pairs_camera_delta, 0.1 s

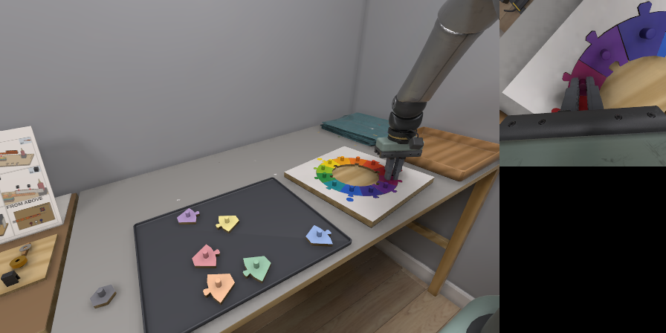R 441 28 730, 8 88 47, -100 4 9, 11. Base. Camera 437, -7 -88 -47

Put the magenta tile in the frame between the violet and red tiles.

rotation rx=+0.0 ry=-0.4 rz=-0.2 grip=+21
